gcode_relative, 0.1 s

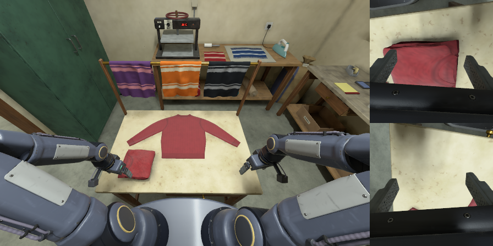R 293 -310 981, 2 5 -100, -22 97 4, 102. L 292 315 933, 2 -5 -100, 22 97 -5, 102. Base. Head 0 50. Camera 49 0 1600, 64 0 -77, 0 -100 0

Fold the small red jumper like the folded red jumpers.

T1 G91 G1 X15.8 Y-2.6 Z-1.3 A0.6 B-0.6 C3.4 S98.0
T2 G91 G1 X15.8 Y4.0 Z3.4 A-0.4 B-0.8 C-3.9 S98.0
